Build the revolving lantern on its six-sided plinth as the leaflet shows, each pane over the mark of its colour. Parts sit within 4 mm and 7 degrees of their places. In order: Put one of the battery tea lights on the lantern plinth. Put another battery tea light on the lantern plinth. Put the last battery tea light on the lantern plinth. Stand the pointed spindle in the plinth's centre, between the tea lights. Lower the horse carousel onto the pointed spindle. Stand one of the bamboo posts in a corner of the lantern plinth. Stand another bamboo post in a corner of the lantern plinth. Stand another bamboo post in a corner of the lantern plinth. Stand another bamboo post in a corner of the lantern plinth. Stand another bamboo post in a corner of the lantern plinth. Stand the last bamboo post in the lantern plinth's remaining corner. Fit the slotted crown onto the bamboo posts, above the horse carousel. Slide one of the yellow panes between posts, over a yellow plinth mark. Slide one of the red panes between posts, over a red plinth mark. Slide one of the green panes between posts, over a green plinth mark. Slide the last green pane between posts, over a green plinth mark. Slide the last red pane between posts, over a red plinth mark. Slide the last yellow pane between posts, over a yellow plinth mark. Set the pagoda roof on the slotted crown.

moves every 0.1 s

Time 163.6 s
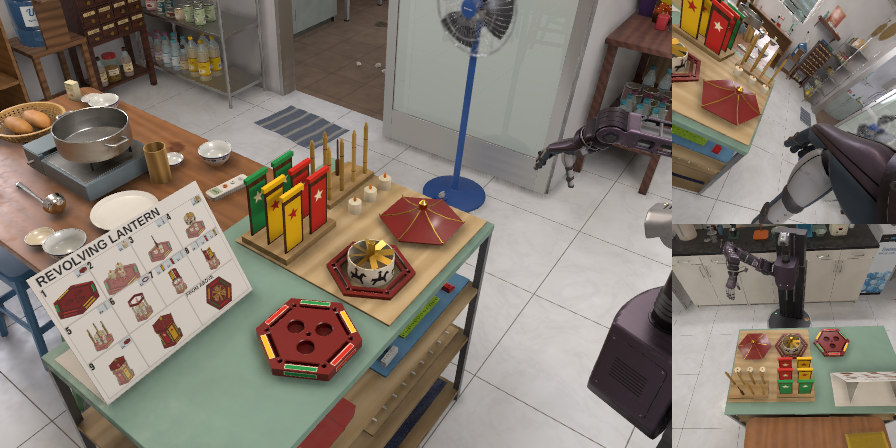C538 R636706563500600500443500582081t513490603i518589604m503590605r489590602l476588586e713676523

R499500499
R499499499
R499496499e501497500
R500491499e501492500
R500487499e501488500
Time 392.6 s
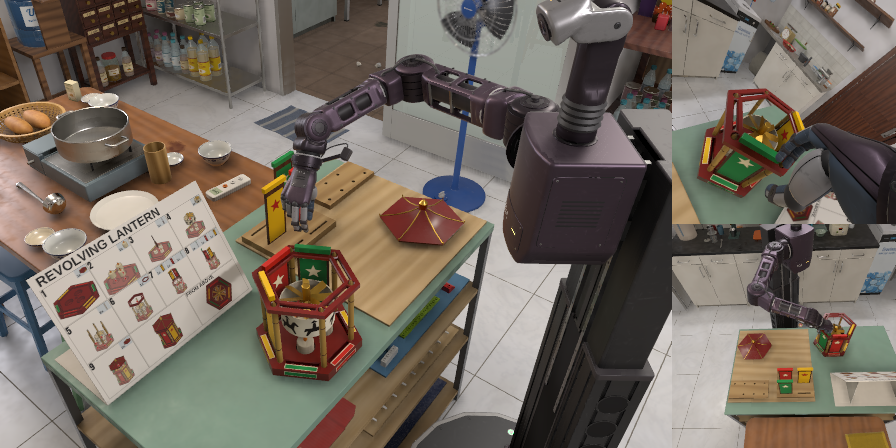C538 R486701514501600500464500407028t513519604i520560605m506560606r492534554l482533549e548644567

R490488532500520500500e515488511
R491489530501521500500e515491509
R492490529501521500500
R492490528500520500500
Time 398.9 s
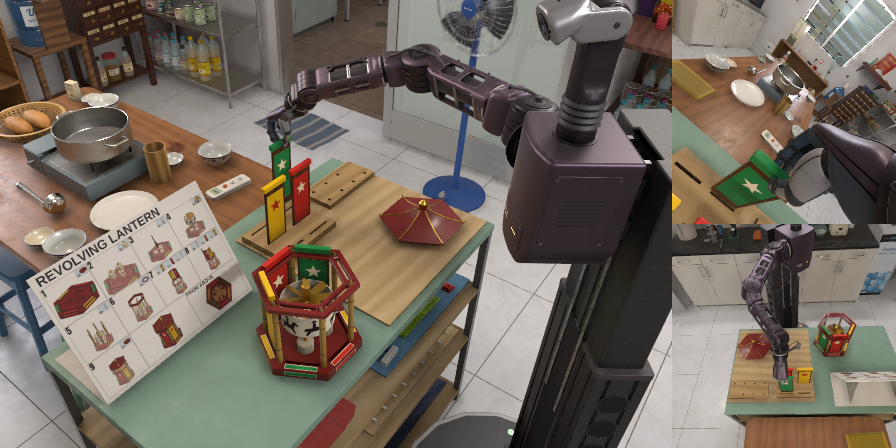C538 R467697593500600500420500560008t513526604i520547605m505547605r492534553l483531549e552640570

R502447495500487500500
R501443492500484500500e509479504
R500442487500483500500e506479502
R499442482500481500500e503479499
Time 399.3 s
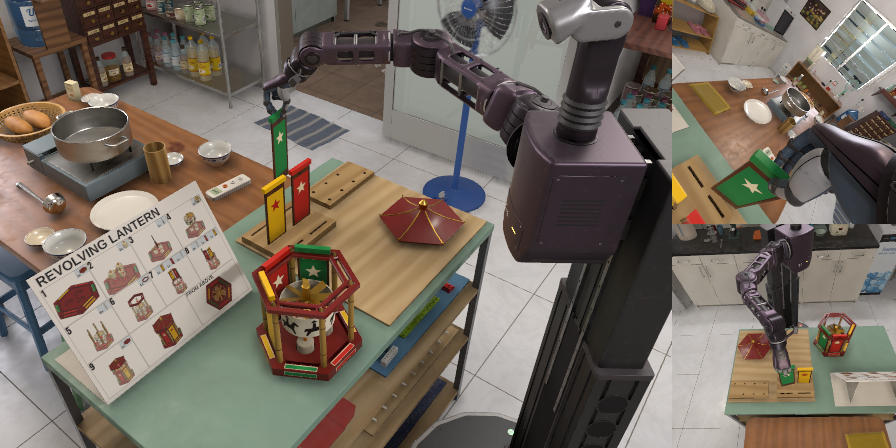C538 R467675590500600500409500541008t513526604i520547605m505547605r492534553l483531549e555632572

R499447476500480500500
R499451470500480500500
R498460462500480500500
R498468457500480500500
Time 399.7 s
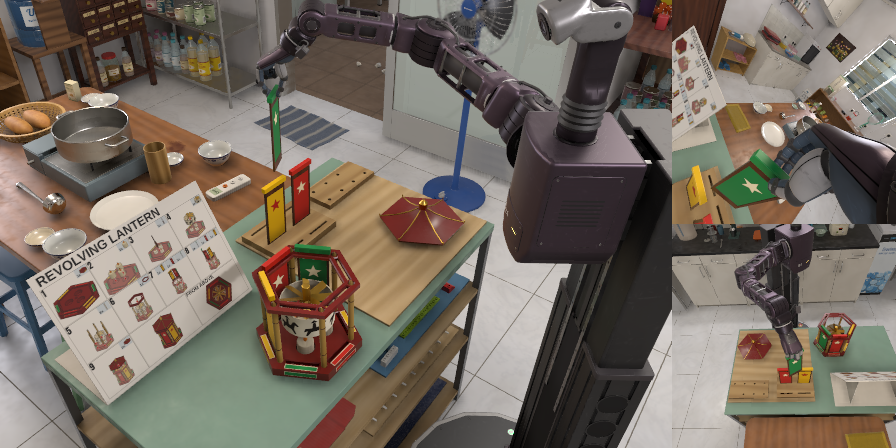C538 R466657577499600500401499514008t513526604i520547605m505547605r492534553l483531549e555626571

R498477453500480500500
R499485451500479500500
R500492450500479500500e493494495
R501496450499480499500
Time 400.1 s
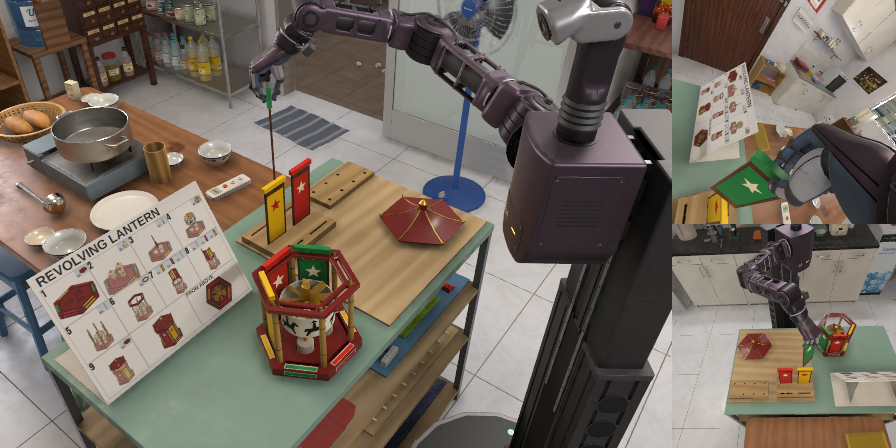C538 R465651558500600500401500485008t513526604i520547605m505547605r492534553l483531549e553623569

R502498449499480500500
R503499450500480500500
R505498451500480500500
R507497452500480500500
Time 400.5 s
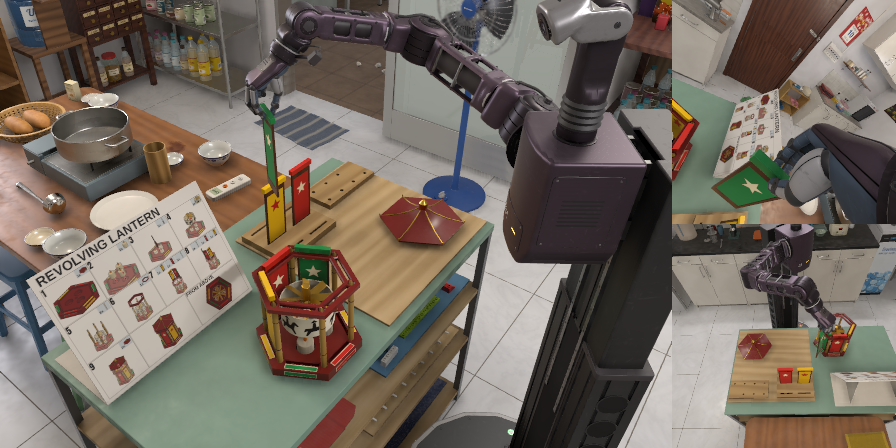C538 R466651539500600500409500458008t513526604i520547605m505547605r492534553l483531549e550623566

R509496451500479500500
R511495451500479500500e492496492
R513495451499480500500e490495491
R514495451499480500500e490496490
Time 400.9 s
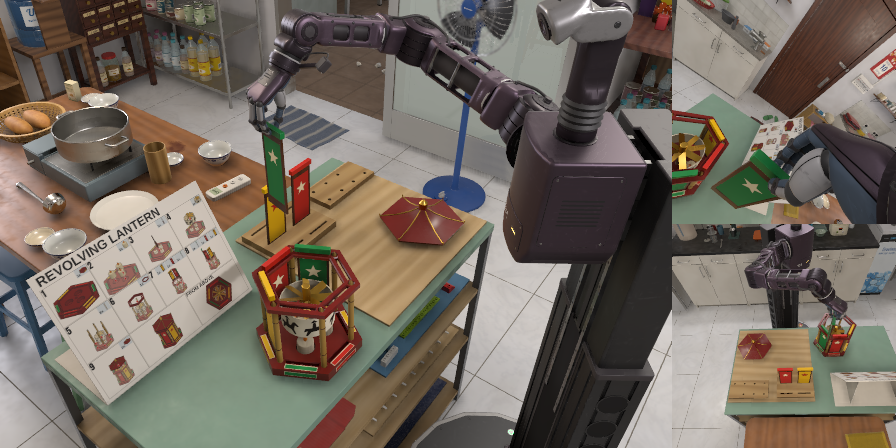C538 R470649519500600500425500434008t513526604i520547605m505547605r492534553l483531549e546621563

R515496450500480500500
R515498449500480500500
R515501447500480499500
R515504446500480499500
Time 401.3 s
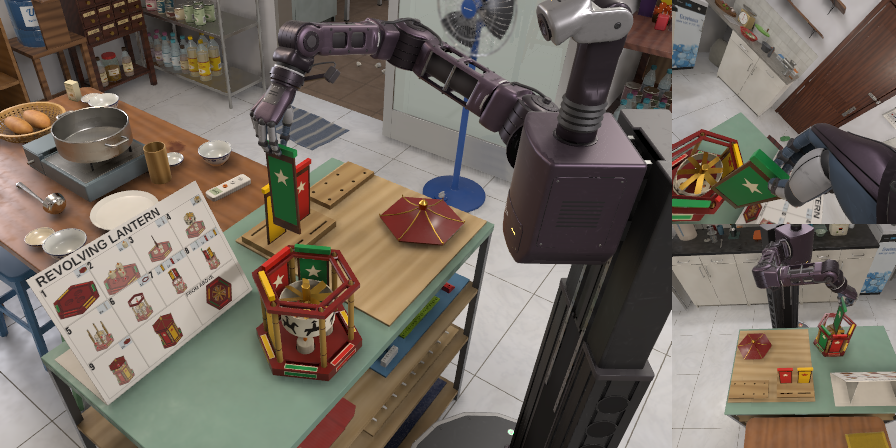C538 R476649499500600500446500416008t513526604i520547605m505547605r492534553l483531549e540621557

R514507444500480500500e481500478
R513510442499480500500e480501475
R512512443499482500500e479503472
R511514445500483500500e479506470
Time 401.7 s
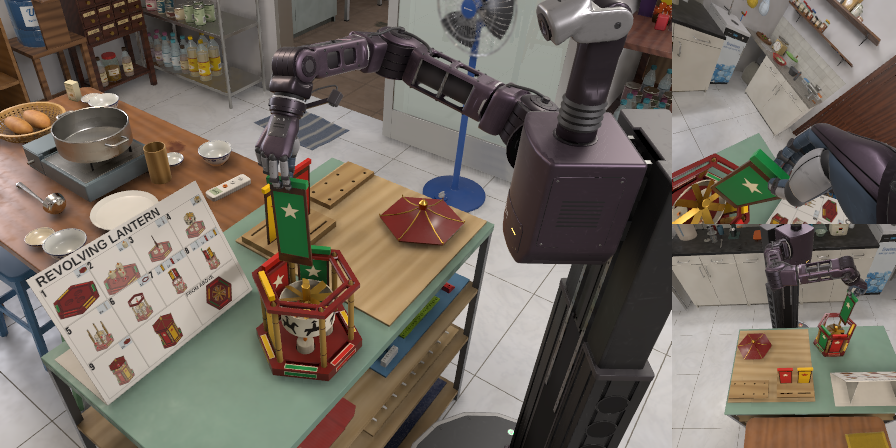C538 R481653476500600500470500404008t513526604i520547605m505547605r492534553l483531549e532621547

R509515452500486500500e482506472
R507514459500489500500
R506512471500493500500
R505509481500495501500
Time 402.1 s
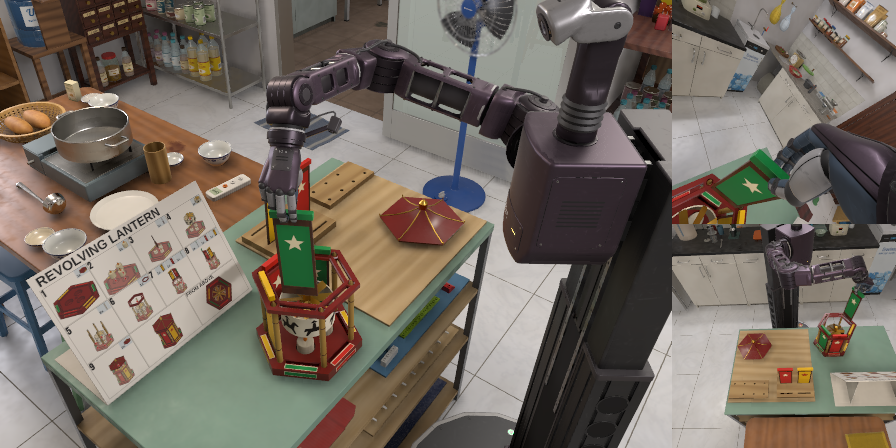C538 R483659462500600501484501401008t513526604i520547605m505547605r492534553l483531549e526624537

R503505491
R502501497499499500500
R501500499
hold
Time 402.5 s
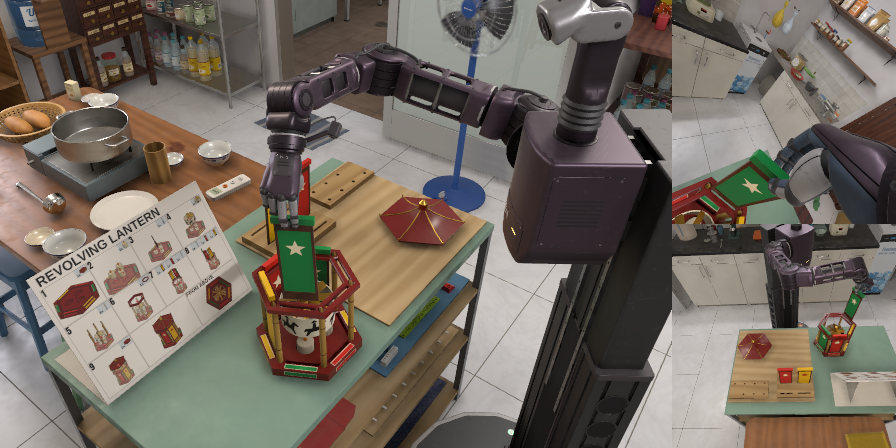C538 R483660461500600500486500401008t513526604i520547605m505547605r492534553l483531549e525625535

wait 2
R501500498501500501500
R500501496501501502500
R500503495501501503500
R501504496
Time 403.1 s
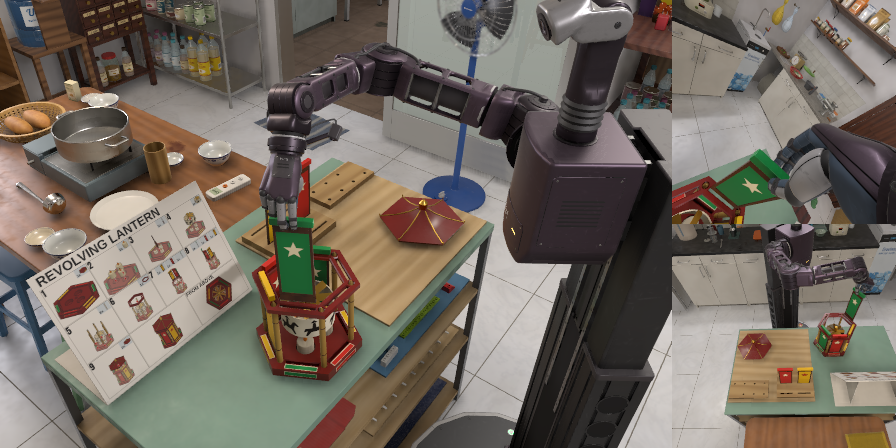C538 R483661460498600500485500401008t513526604i520547605m505547605r492534553l483531549e525625535

R502505498
R502505499500500501500
R502505499
R502505499
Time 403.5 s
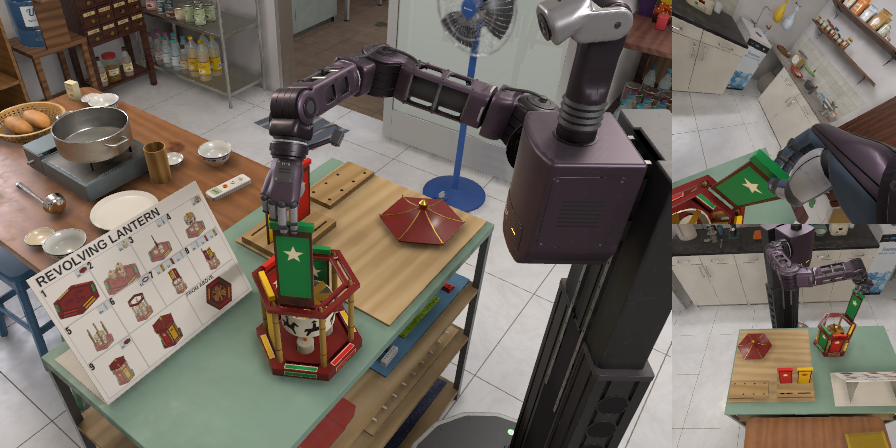C538 R483663460496600500485500401008t513526604i520547605m505547605r492534553l483531549e525626536

R502505498
R501505498
R501505498
R501505499
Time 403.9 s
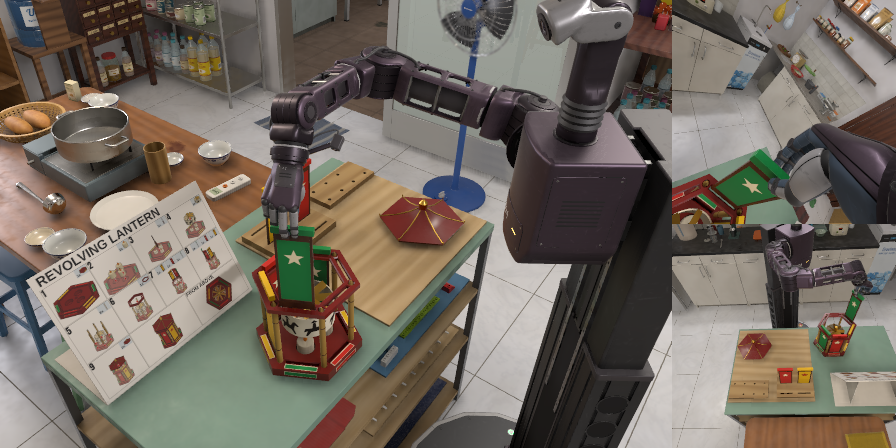C538 R483665460497600501485500401008t513526604i520547605m505547605r492534553l483531549e525627536

R501505499
R501505499
R501504499
hold
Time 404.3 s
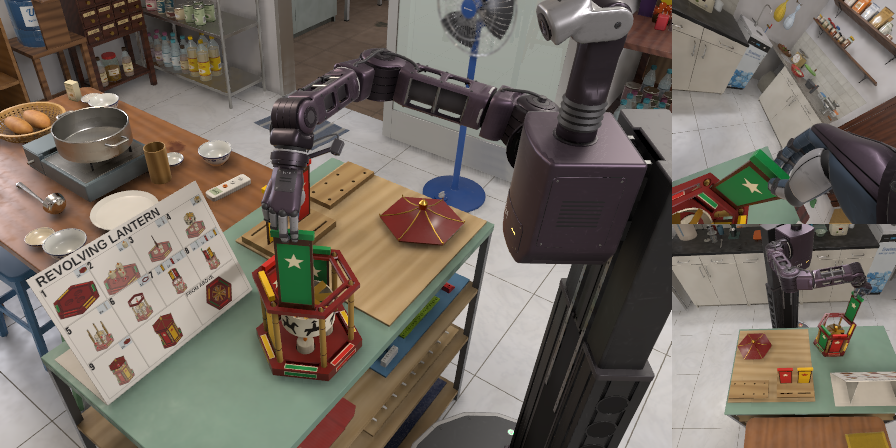C538 R483667460496600500485500401008t513526604i520547605m505547605r492534553l483531549e525628536

hold
R502499498
hold
R502501498
R501509498
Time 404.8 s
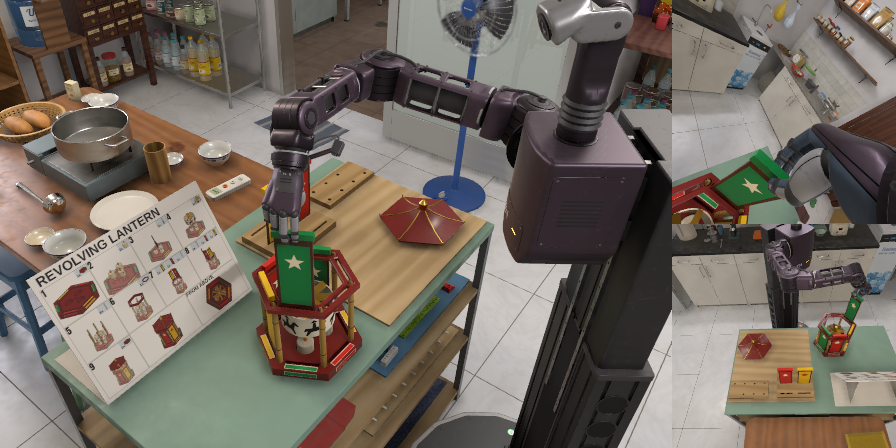C538 R483668460496600501485500401008t513526604i520547605m505547605r492534553l483531549e525628536

R501519499
R502532499e499513502
R502541499e499517502
R503549499e499523502
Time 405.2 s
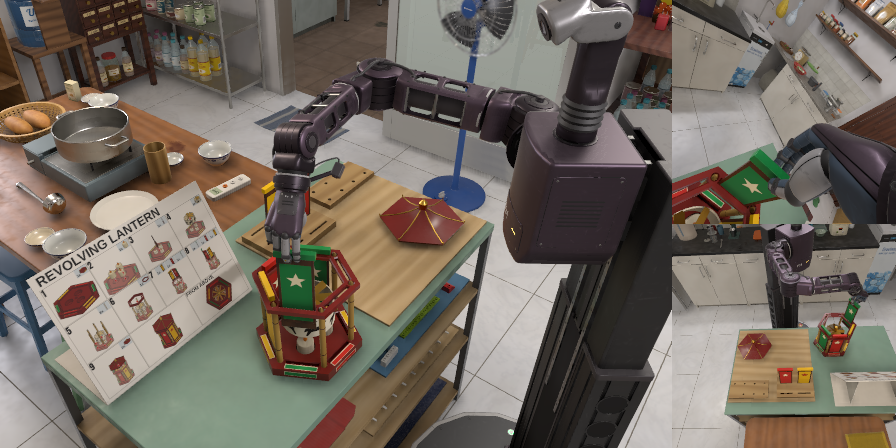C538 R484681460497600501485500401008t513526604i520547605m505547605r492534553l483531549e524633537

R502551499e498525499
R502549499e499525498
R502544498501499500500
R502533499
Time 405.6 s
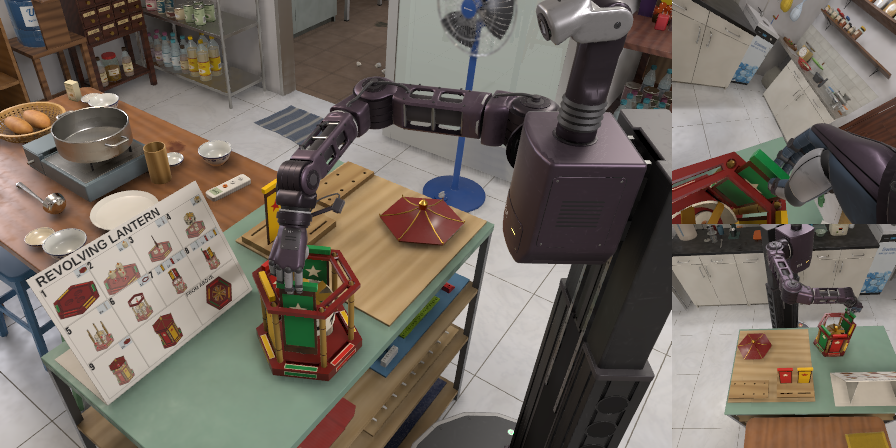C538 R484700460497600501486501401008t513526604i520547605m505547605r492534553l483531549e524643536

R502524499
R502512499500500501500
R501504499
hold
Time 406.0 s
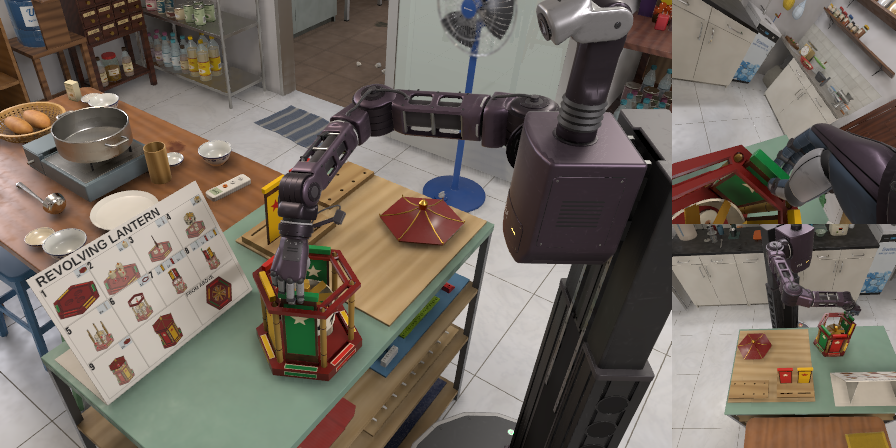C538 R484705460496600501486501401008t513526604i520547605m505547605r492534553l483531549e524647535

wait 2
R501500499
R501501499499500500500
R501502499
R501503499
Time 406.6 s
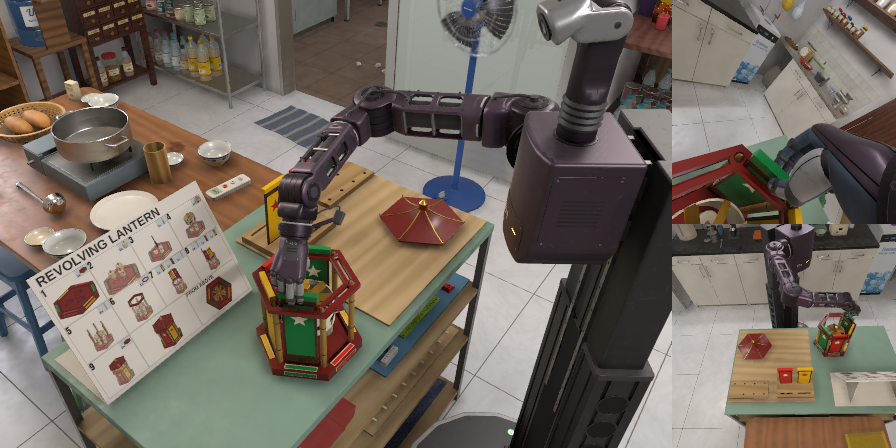C538 R484706460496600500486500401008t513526604i520547605m505547605r492534553l483531549e524648536

R501504499
R501505498
R501505498
R501505499
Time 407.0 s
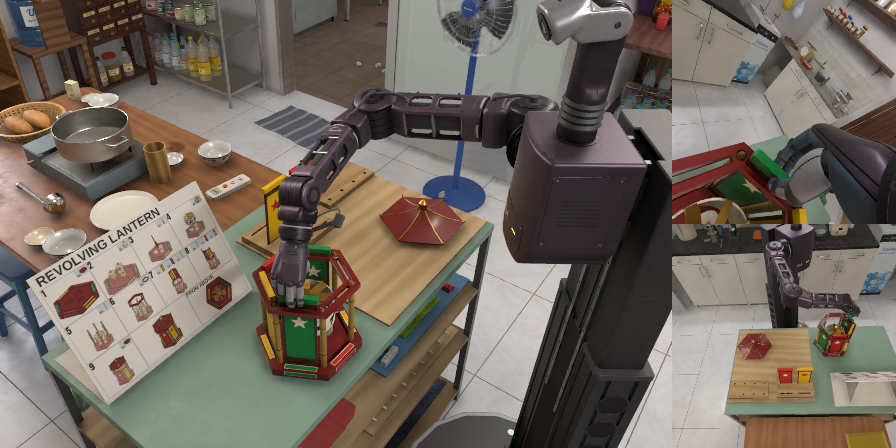C538 R484708460496600500486500401008t513526604i520547605m505547605r492534553l483531549e524649535

R501505499
R501506499
R502506498
R502505498
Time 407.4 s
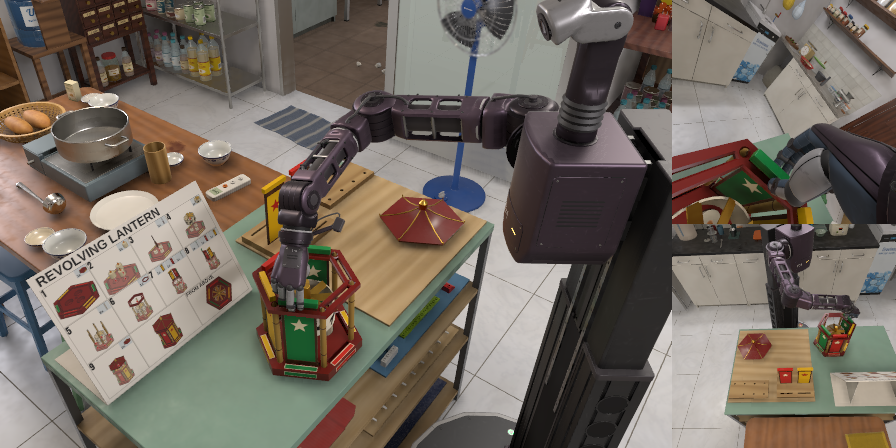C538 R484710460496600500486500401008t513526604i520547605m505547605r492534553l483531549e524651535

R501503499
hold
R501499499i500498499l500499500
hold
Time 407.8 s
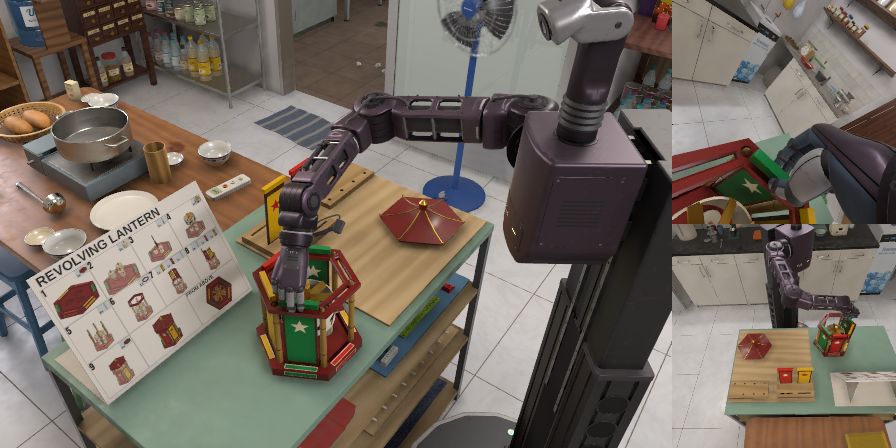C538 R484711460496600500486500401008t513526604i520547605m505547605r492534553l483531549e524651535

hold
Ri499497499l501500501
hold
hold
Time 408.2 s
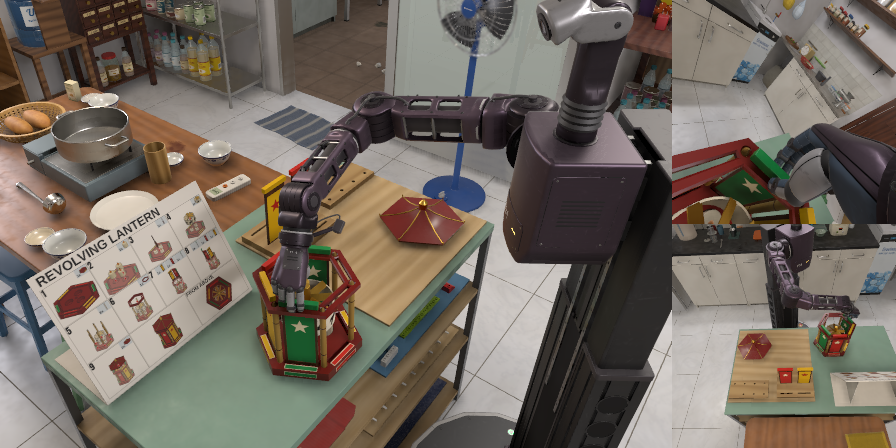C538 R484711460496600500486500401008t513526604i520548605m505547605r492534553l484530550e524651535

hold
R501500499t500503499i500499499m500499499
Rt500499500i500501500m500501500
Rt500498500i500502500m500502500
Rt500496500i500504500m500504500
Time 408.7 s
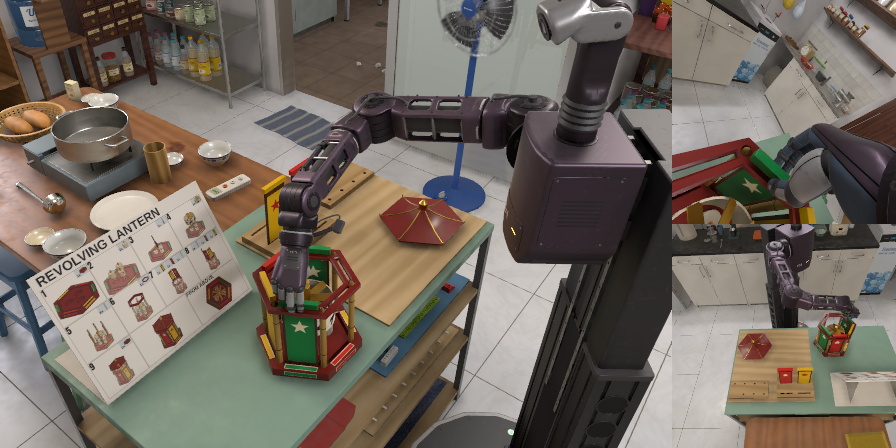C538 R484711460496600500486500401011t513525604i520549605m505549605r492534553l484530550e524651535

Rt500492500i500510500m500510500r500500501l500501500
Rt500495500i500510500
Ri500507501r500500502l499501501
Ri500504501l499501500
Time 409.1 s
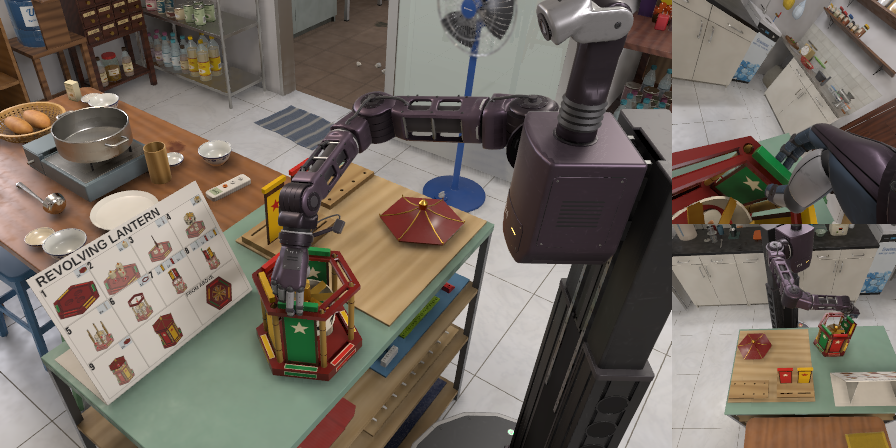C538 R484711460496600500486500401027t513519604i520559605m505558605r492534554l483531550e524651535

R501499499i500501501l500501500
Rm500501500l500501500
R501495499t500500501i500499500l500501500
R501490498
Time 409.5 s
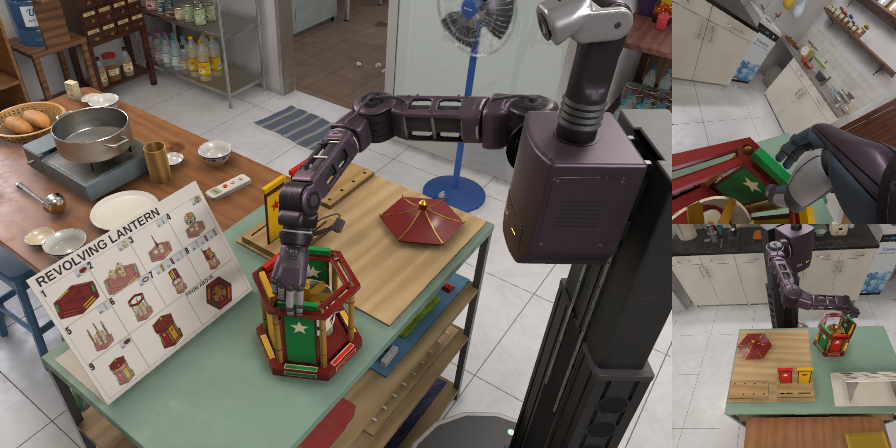C538 R484710460496600500486500401028t513519604i520560606m505559605r492534555l482532550e524651535

R501487502500501500500
R501487508500503500500
R500487521500507500500
R498486533500512499500
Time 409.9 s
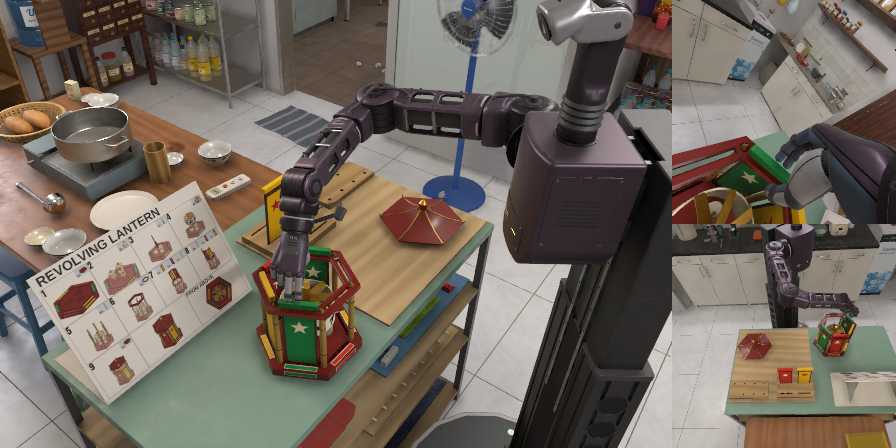C538 R484705466496600500480500402028t513519605i520559606m505559605r492534555l482532550e526648539

R497485542500516499500
R497485545500519500500e521484535
R498486544501520500500e521482532
R498487542501520499500
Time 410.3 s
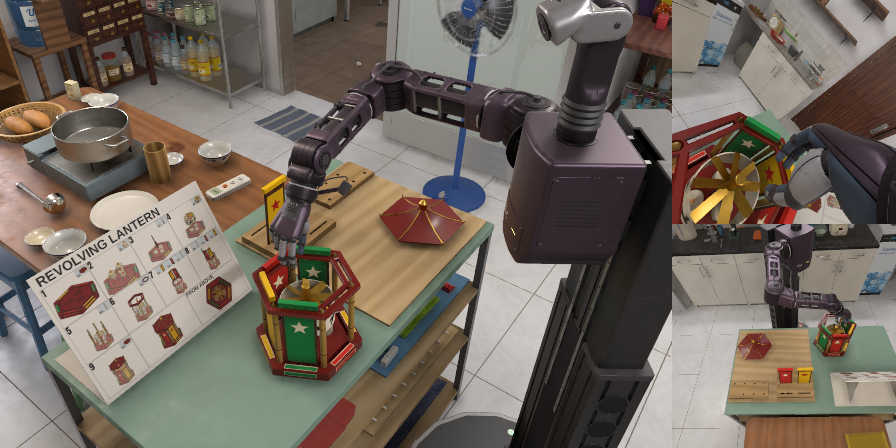C538 R482699484497600501455500411028t513519605i520559606m505559605r492534555l482532550e533642553

R497489539500519499500
R496489539500520500500
R497491538500520500500
R497490537500520500500
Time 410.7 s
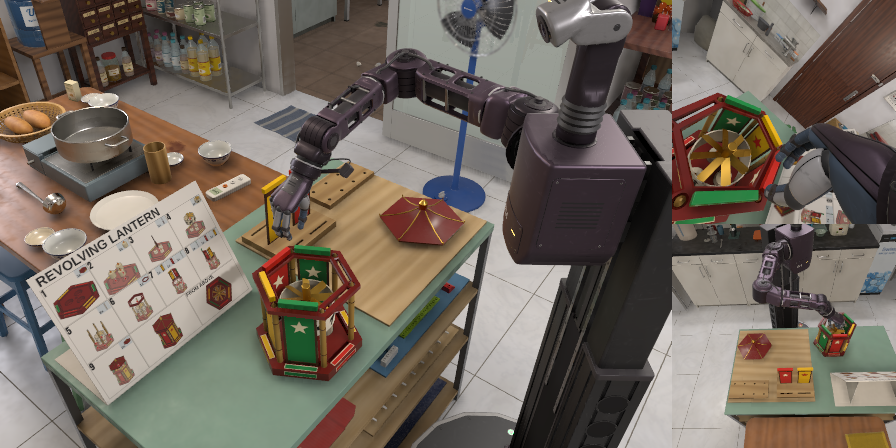C538 R480695500498600501432500427028t513519605i520559606m505559605r492534555l482532550e542639562

R497491536500520500500
R497491535501520500500e516493513
R496492534501520500500e517493513
R496493534500520500500e515496511
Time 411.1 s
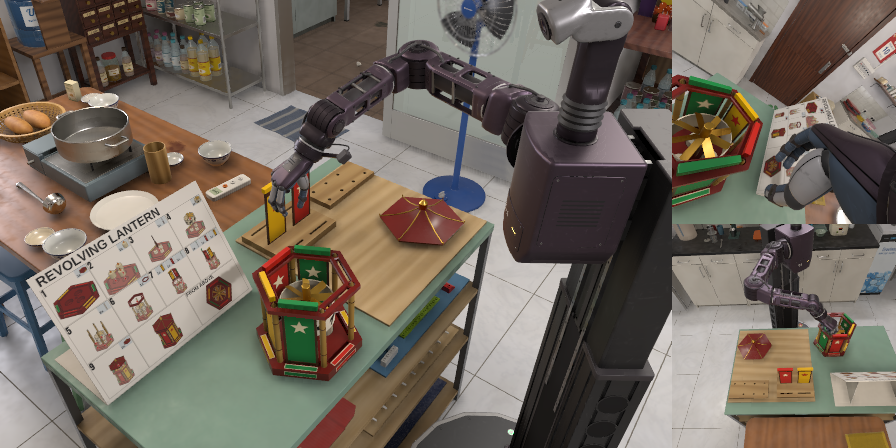C538 R479692514499600502414500448028t513519605i520559606m505559605r492534555l482532550e549637568

R496495535500520499500e513499509
R495494534500520500500e512499508
R495496535500520500500e511499507
R495497534500520500500
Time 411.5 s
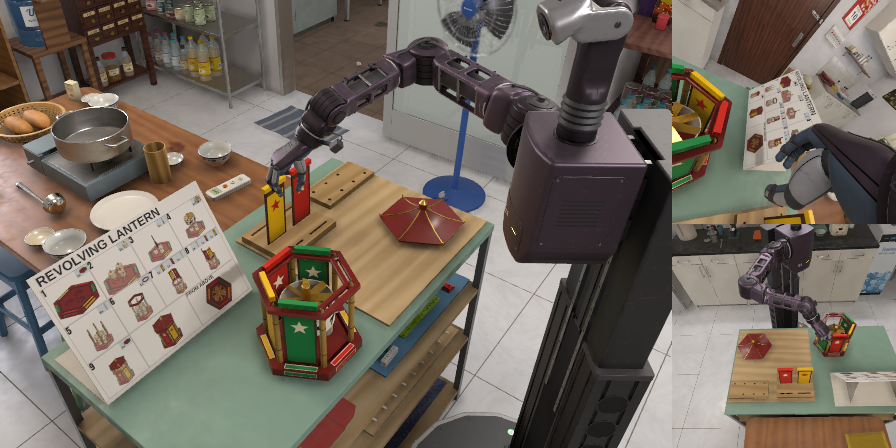C538 R477690529500600501403500474028t513519605i520559606m505559605r492534555l482532550e554636571

R495500535501520500500
R496501535501520500500
R497504536500520500500
R498505536500520500500
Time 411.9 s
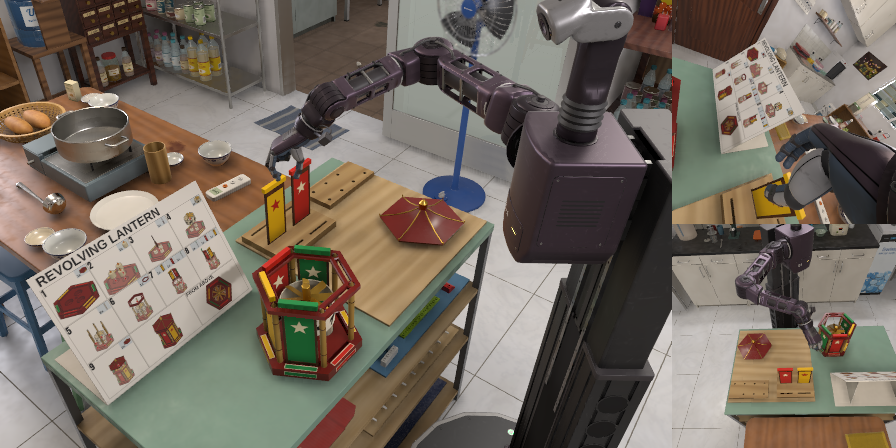C538 R475691544500600501400500502028t513519605i520559606m505559605r492534555l482532550e557637573

R500507537500520500500
R501508537500520500500
R503509538500519500500
R504510540500520501500e507502503
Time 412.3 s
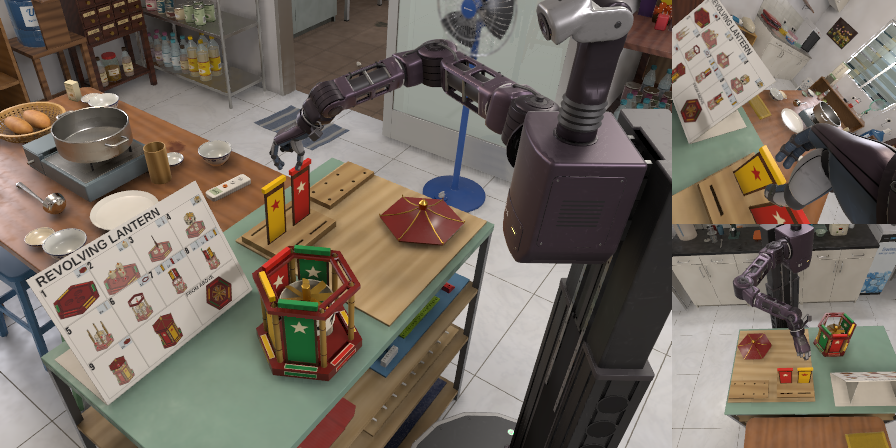C538 R475695559501600500404501529028t513519605i520559606m505559605r492534555l482532550e560639575

R506512543501520501500e507502504
R507514544501520500500e506503503
R508516542500518500500
R507517536500515500500
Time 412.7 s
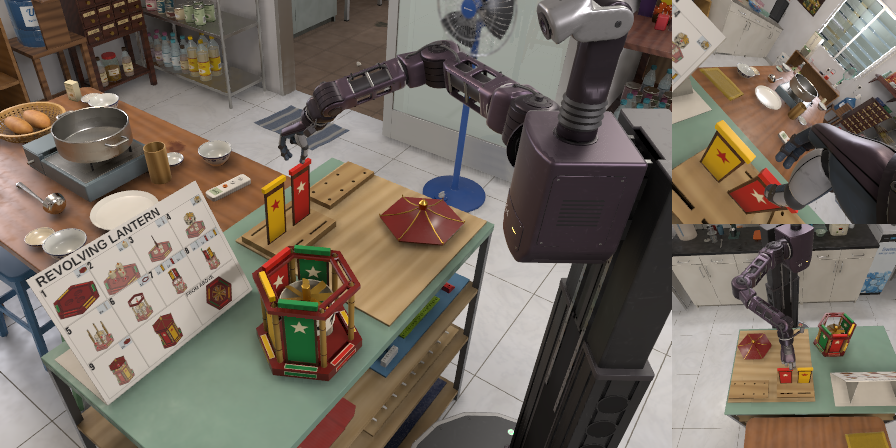C538 R478701577500600500415500553028t513519605i520559606m505559605r492534555l482532550e563640576

R505516526500511500500
R504515516500508500500
R502510507501505500500
R501505501501502500500
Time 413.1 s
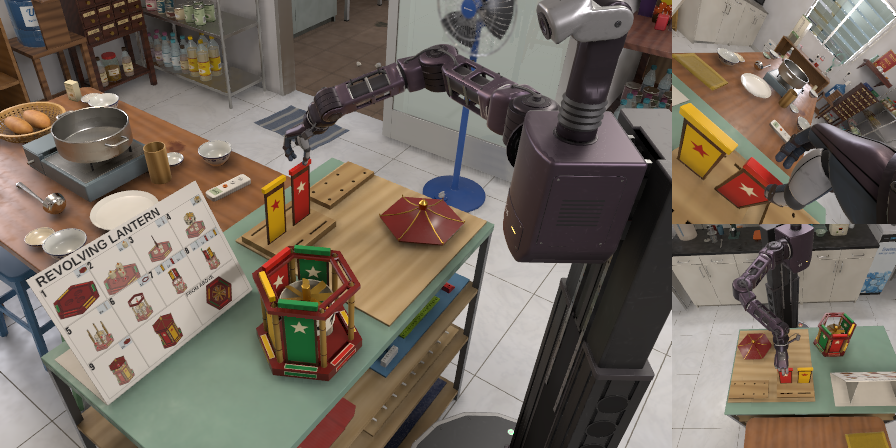C538 R479706583501600500421500562028t513519605i520559606m505559605r492534555l482532550e562643576

hold
R501499499
hold
R501500499t500506500i500494500m500496501
R502505499500500501500
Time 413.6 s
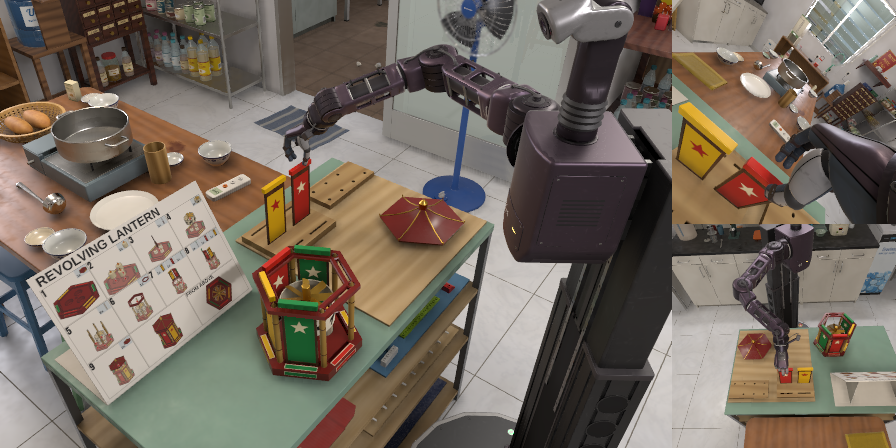C538 R479706583501600500421500562025t513520605i520558606m505559605r492534555l482532550e562643576

R503509499t500506500i500494500m500495500
R504511499t500506500i500494500m500494500
R502509499t500506500i500494500m500494500
R500505499t500506500i500494500m500494500
